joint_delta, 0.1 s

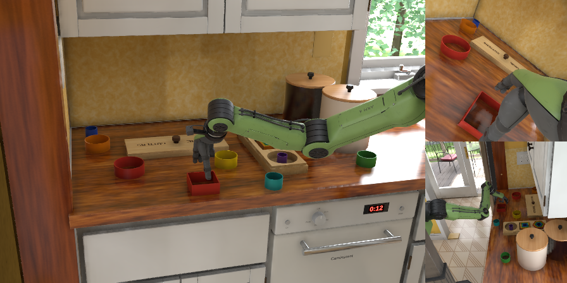R joints 31 43 77 -107 77, 487 -572 71, 0 0 -100, -16 -99 0, 96, tips 15 -10 124, 24 102 126, 7 103 125, -10 40 66. Torso joints 750. Base. Camera 1039 617 710, -40 -83 -39, -90 43 2

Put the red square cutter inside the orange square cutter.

R485494486523514500t500500501i500502500m500500500r500500499 B500500500
